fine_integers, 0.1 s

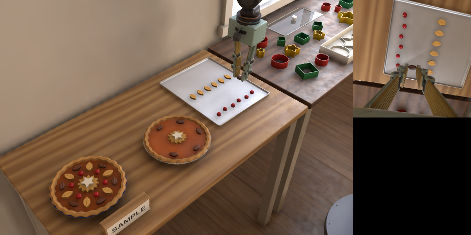R 241 -715 79, 0 -1 -100, 4 -100 1, 28. Camera 1292 67 998, -49 -55 -67, -74 67 -1
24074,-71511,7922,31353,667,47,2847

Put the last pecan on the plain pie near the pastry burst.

29014,-71105,10011,31423,-4,-43,2697
